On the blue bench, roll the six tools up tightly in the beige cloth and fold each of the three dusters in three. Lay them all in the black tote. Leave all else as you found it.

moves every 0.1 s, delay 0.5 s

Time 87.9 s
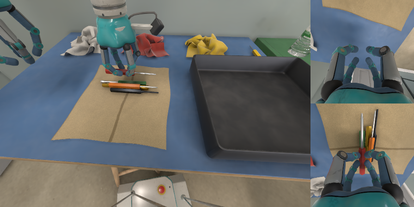C552 R478552319500600500425500433017t500486621i515500622m500515621r484500621e547480308 L427535308500600500583500445029t500521623i521500623m500479623r479500623e373468262 E491552

Rt500512494
R500499499
hold
hold
Rt500506497i486500492m500488494r513500493
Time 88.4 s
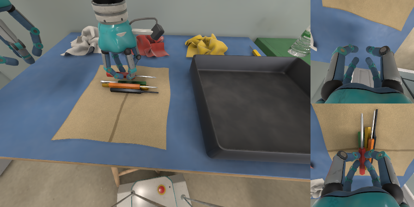C552 R479554318500600500425500433017t500486621i515500622m500515621r484500621e547482307 L427535308500600500583500445029t500521623i521500623m500479623r479500623e373468262 E491552

Rt500500499i499500500m500499500r501500500
Rt500499500i502500500m500501500r499500500
Rt500498500i503500500m500503500r497500500
Rt500498500
hold
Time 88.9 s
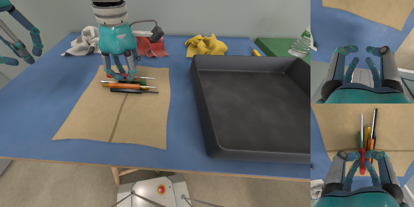C552 R479555318500600500425500433017t500485621i515500622m500515621r484500621e547482307 L427535308500600500583500445029t500521623i521500623m500479623r479500623e373468262 E491552

Ri501500500m500501500
Rt500497501i502500501m500502501r499500501
Rt500497502i503500501m500503501r498500501
Rt500497502m500503501r498500501
Rt500498501r498500501
